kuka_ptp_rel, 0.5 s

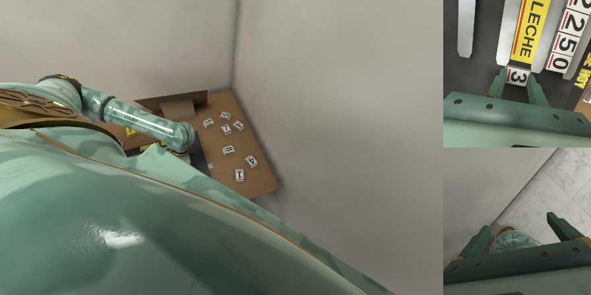R joints -27 5 -10 70 134 58 94, 55 -313 562, -3 -39 -92, -96 -23 13, 110. L joints 36 65 -84 131 76 -98 62, 199 290 833, -15 12 -98, 64 77 0, 39. Torso joints 398. Base. Head 32 63. Camera 100 33 1415, 39 24 -89, 53 -85 0

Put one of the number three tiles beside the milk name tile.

R: PTP_REL {A1 0.02, A2 0.02, A3 0.00, A4 -0.01, A5 0.05, A6 0.00, A7 -0.04}
L: PTP_REL {A1 -4.00, A2 6.84, A3 -0.96, A4 3.08, A5 -6.20, A6 6.46, A7 -3.32}
L: GRIP(62.9)
